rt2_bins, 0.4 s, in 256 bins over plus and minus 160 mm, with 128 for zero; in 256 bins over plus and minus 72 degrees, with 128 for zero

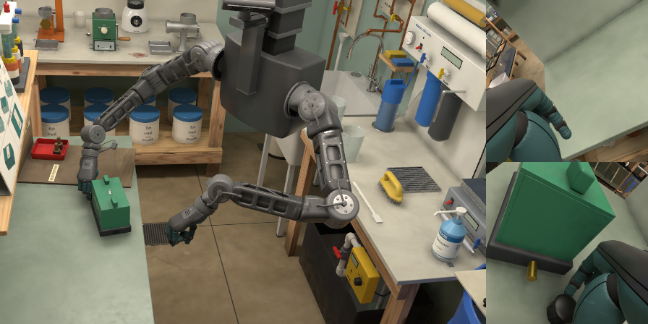R 444 -405 18, 0 -1 -100, 76 65 -1, 25, tips 15 19 124, 15 75 125, 7 44 74, -10 40 66. L 503 151 190, 1 0 -100, -90 44 -1, 16, tips 15 -25 124, 16 -68 125, 6 -43 74, -10 -40 66. Base. Camera 1422 1078 1342, -66 -52 -54, -68 73 12

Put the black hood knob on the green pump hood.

0 128 128 128 128 128 128 213 128 131 128 128 124 128 128 128 128 128 128 128 128 128 128 128 128 128 213 128 128 128 128 128 128 128 128 128 128 128 128 128 128 128
